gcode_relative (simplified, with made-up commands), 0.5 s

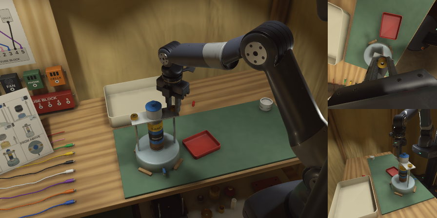R 525 289 1060, 0 0 -100, -76 -65 0, 26. Base. Camera -299 498 1761, 75 -16 -64, -24 -97 -5

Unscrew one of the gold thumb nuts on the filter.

G91 G1 X0.0 Y0.0 Z0.0 A0.1 B0.0 C59.9 S20.3
